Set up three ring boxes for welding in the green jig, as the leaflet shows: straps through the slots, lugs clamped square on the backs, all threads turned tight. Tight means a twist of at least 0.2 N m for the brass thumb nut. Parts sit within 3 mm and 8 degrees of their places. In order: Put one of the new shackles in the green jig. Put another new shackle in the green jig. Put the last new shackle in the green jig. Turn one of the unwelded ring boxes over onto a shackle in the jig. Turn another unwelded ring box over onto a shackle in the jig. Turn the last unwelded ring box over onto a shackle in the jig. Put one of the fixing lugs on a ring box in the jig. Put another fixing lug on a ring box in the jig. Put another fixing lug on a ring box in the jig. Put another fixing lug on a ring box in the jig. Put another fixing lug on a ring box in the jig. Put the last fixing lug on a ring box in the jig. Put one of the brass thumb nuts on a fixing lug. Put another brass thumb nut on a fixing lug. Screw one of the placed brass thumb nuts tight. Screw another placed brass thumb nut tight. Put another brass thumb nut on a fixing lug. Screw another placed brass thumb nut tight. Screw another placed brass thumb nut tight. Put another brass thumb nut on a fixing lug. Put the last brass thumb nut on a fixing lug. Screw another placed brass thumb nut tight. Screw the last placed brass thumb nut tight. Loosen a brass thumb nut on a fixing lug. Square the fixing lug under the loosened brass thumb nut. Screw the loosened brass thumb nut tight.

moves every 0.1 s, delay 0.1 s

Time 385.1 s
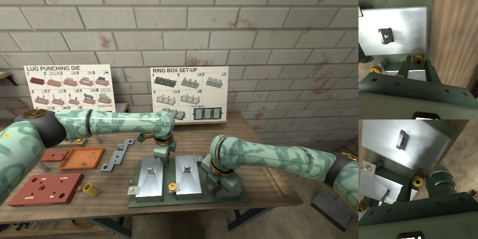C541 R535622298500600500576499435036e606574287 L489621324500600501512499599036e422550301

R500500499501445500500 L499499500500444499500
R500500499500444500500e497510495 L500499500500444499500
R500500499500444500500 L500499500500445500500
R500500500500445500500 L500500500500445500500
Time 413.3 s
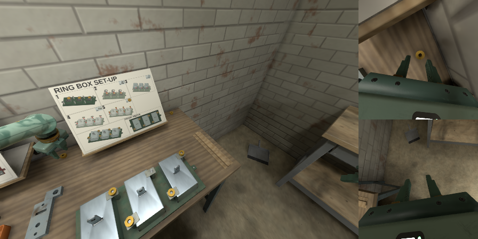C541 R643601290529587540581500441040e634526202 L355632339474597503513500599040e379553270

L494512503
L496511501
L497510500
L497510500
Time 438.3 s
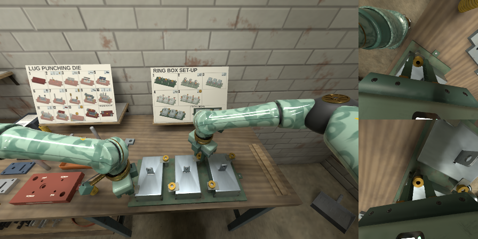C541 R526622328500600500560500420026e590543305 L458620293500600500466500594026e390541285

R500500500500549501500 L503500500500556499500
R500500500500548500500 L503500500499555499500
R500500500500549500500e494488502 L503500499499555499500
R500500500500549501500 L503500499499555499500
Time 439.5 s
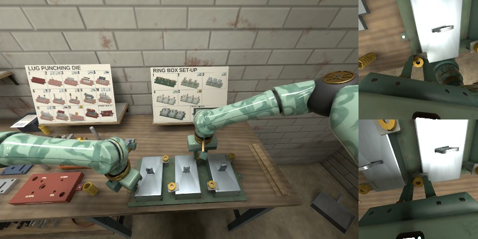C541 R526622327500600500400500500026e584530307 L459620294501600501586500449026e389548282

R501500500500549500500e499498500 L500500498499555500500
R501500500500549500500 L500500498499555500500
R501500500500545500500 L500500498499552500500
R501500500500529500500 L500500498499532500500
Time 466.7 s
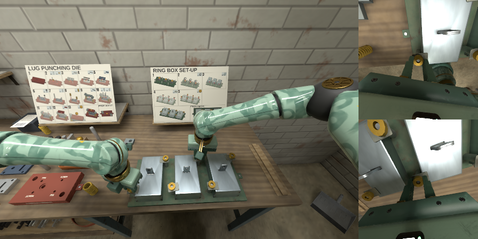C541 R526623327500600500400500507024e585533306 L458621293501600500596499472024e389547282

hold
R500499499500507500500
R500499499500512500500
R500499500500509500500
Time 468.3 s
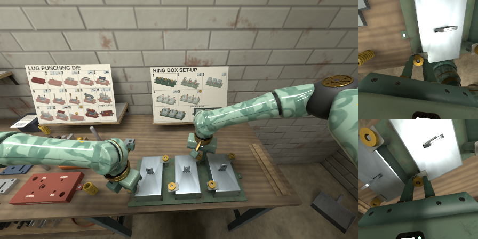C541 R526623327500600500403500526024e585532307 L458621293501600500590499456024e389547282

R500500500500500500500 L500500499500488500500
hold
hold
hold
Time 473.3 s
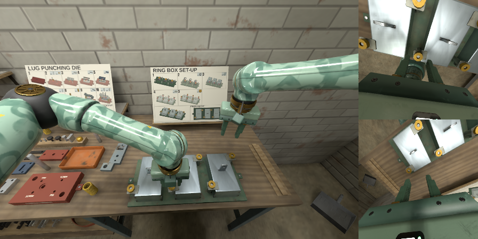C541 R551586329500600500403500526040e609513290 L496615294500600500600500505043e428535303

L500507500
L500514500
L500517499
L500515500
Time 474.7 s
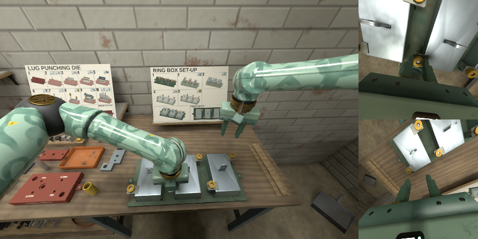C541 R551586329500600500403500526040e609513289 L496622294500600500600500505024e429541303

hold
hold
L500498499
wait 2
L500498499500483500500
L500498499501465500500
L500498499501458500500
L500498500501458500500
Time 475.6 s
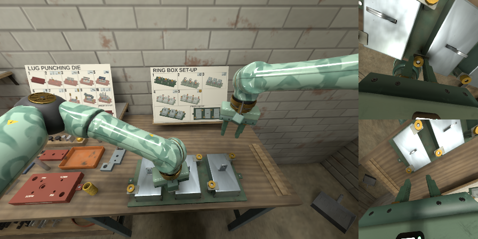C541 R551586329500600500403500526040e609513289 L496622294500600500596500529024e429540303

L500498500501458500500
L500498500501458500500
L500498500501458500500
L500498500501459500500
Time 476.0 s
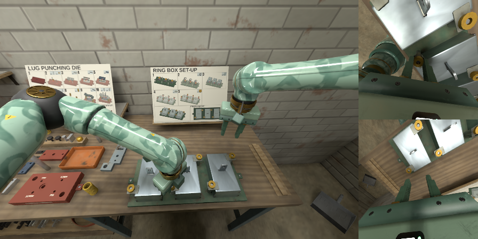C541 R551586329500600500403500526040e609513290 L496622294500600500560500580024e431536303

L500497500501458500500
L500497500501461500500
L500497500501476500500
L500497500501492500500
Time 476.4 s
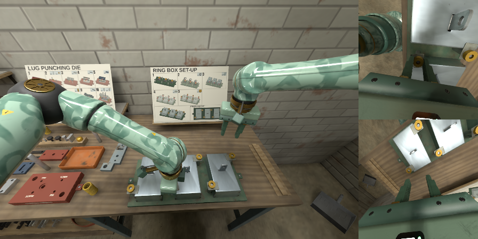C541 R551586329500600500403500526040e609513289 L496622294500600499503501600024e433532303

hold
hold
L500499499500500500500
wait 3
L500499499500500500517
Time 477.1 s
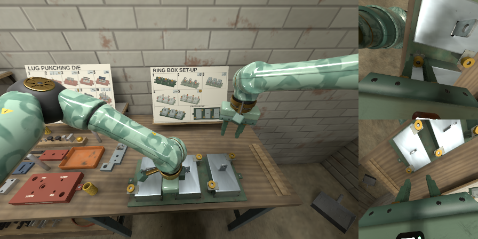C541 R551586329500600500403500526040e609513289 L496622294500600499495501600024e433532303

hold
hold
hold
L500501500
L500502500501500500500
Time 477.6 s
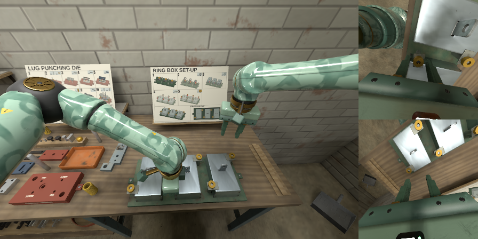C541 R551586329500600500403500526040e609513290 L496622294500600499495501600041e433532303

L499503500
L499505500501500500500
L499505500
hold
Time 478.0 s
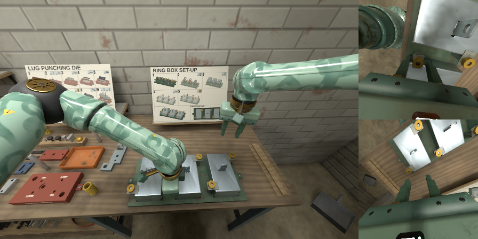C541 R551586329500600500403500526040e609513290 L496623294500600500495500600041e434533303

hold
L500499500500500500484
hold
hold
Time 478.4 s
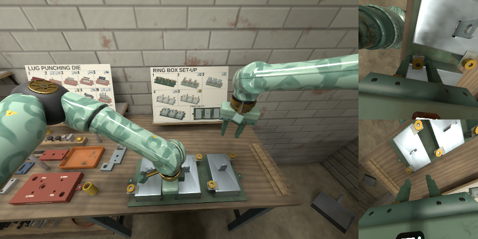C541 R551586329500600500403500526040e609513290 L496624294500600500495500600035e434533303

hold
hold
L500500499500500500495
hold
hold
L500500500500500500510
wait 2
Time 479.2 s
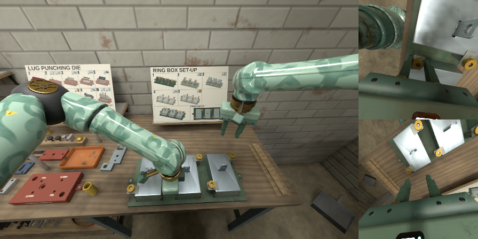C541 R551586329500600500403500526040e609513290 L496624294500600500495500600038e434533303

hold
L500498499
L500496499
L501494500
L501493500
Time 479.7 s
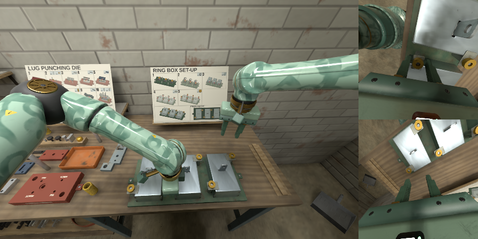C541 R551586329500600500403500526040e609513290 L496623294500600500495500600038e434533303

L501494499
L500497499
hold
L500500500500500500461
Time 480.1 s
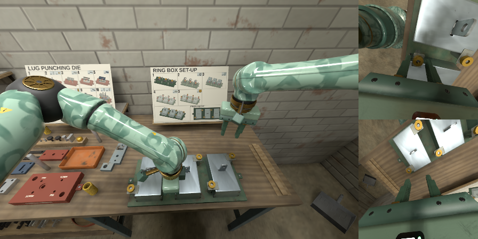C541 R551586329500600500403500526040e609513290 L496621294500600500495500600038e434531303

hold
hold
hold
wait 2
L500500500500521500500
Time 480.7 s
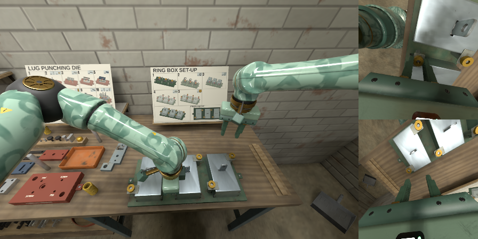C541 R551586329500600500403500526040e609513290 L496621294500600500495500600024e434531303

L500500500500542500500
L500500500500549500500
L500500500500550501500
L500500500499550501500
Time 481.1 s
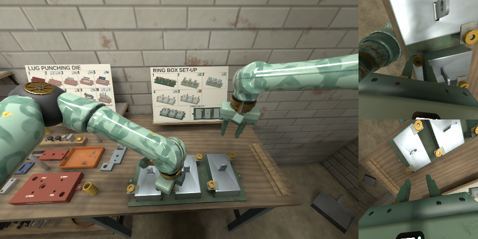C541 R551586329500600500403500526040e609513290 L496621294500600500551500586024e432534303

L500500500499550501500
L500500500499550501500
L500500500499550501500
L500500500499550501500
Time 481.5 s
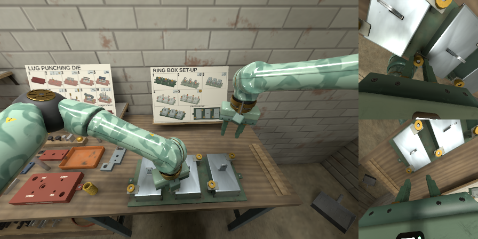C541 R551586329500600500403500526040e609513290 L496621294500600500596500528024e430538303

L500500500499548501500
L500500499500537500500
L500500499501483500500
L500500499500470500500
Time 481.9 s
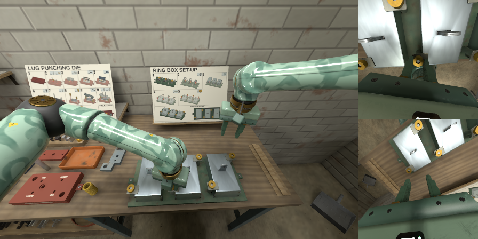C541 R551586329500600500403500526040e609513289 L496621294500600501597500476025e428542303

hold
hold
hold
L500500499500507500500
L500500499500513500500
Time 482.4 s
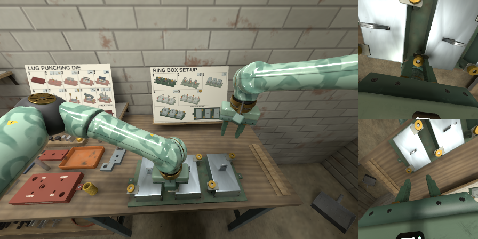C541 R551586329500600500403500526040e609513290 L496621294500600500600500498024e429541303

L500500500500511500500
hold
hold
L500500500500502500516
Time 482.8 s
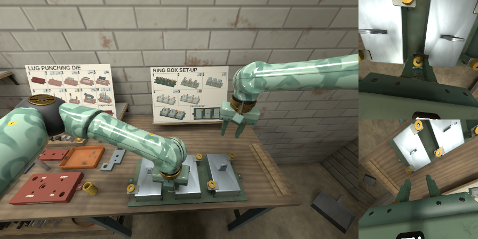C541 R551586329500600500403500526040e609513290 L496621294500600500599500488024e429541303

hold
hold
L500499499
L500497499
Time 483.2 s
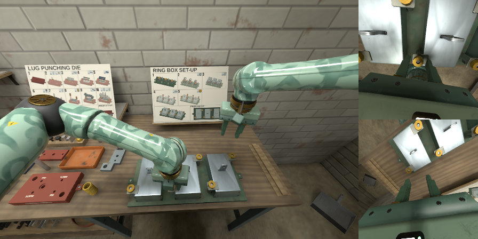C541 R551586329500600500403500526040e609513290 L496621294500600500599500487040e429541303

L500488499
L499476499
L491465499
L481459498
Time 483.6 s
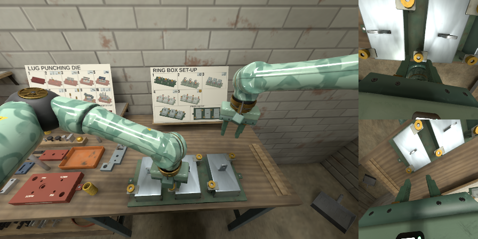C541 R551586329500600500403500526040e609513289 L495614294500600500599500487040e428537303

L467463498
L457469497
L452472497499500500500
L452473497
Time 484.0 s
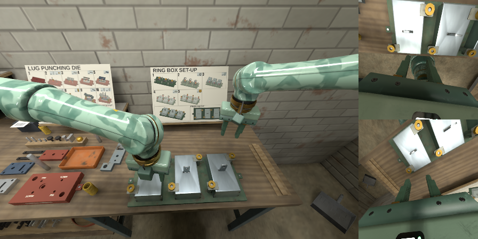C541 R551586329500600500403500526040e609513290 L480599294500600501599500486040e413525297

L453473497
L456475497
L465481497
L475486498
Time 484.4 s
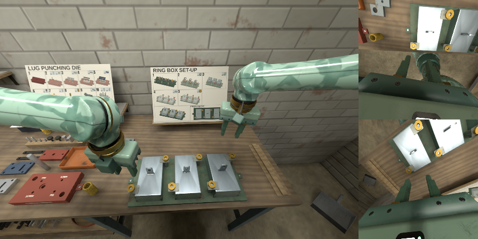C541 R551586329500600500403500526040e609513290 L461588293500600501599500486040e392520283

L487493499
hold
hold
hold
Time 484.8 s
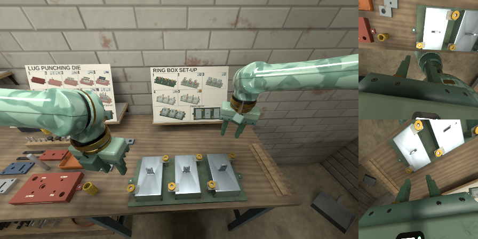C541 R551586329500600500403500526040e609513290 L456586292500600501599500486040e386519277

hold
hold
L499499500
L499500501
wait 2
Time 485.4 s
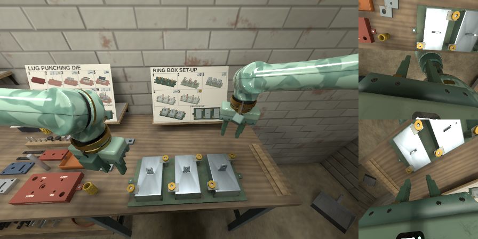C541 R551586329500600500403500526040e609513290 L456586293499600500599501486040e387519277

hold
hold
hold
hold
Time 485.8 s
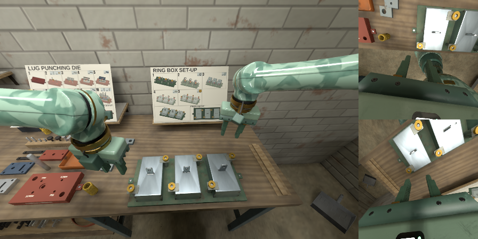C541 R551586329500600500403500526040e609513290 L456586293499600500599501486040e387519277

hold
hold
hold
hold
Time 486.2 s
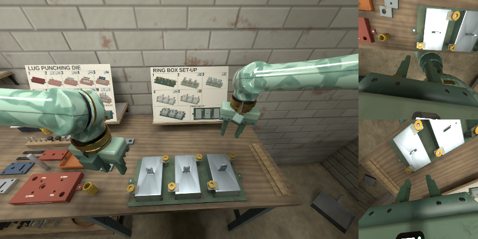C541 R551586329500600500403500526040e609513290 L456586293499600500599501486040e387519277

done
